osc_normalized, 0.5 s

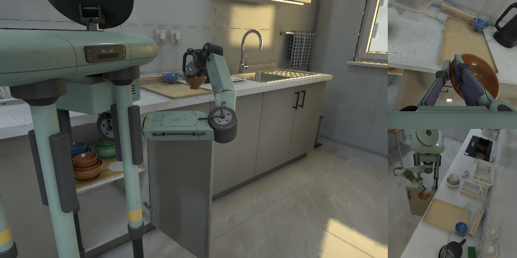R 699 -28 954, 47 72 -51, 88 -41 25, 8. Base. Camera -461 -596 1150, 86 38 -34, 41 -91 2

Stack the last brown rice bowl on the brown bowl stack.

[-0.368, -0.344, -0.064, -0.001, 0.005, 0.072, 1.00, 0.000, 0.000, 0.000]
